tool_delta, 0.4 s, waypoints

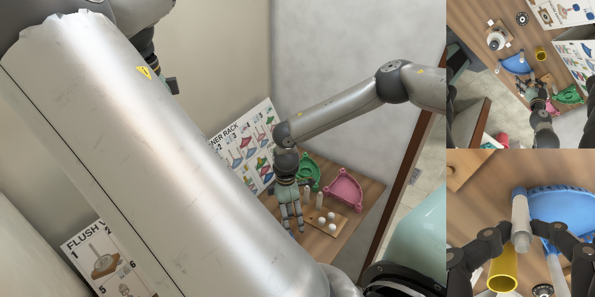R 109 816 615, -1 100 -3, 22 -3 -97, 12, tips 0 -15 142, 23 82 144, 0 15 144, -23 82 144. L -172 380 506, 0 100 -1, -10 1 100, 126, tips 0 76 145, 23 -74 147, 0 -74 147, -23 -74 147. Base. Camera 916, -8 64 76, 99 12 0

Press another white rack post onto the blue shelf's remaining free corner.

R501501492499500500488t500528485i500496502m500457471r500496502 L500502500500499501500 B500500500
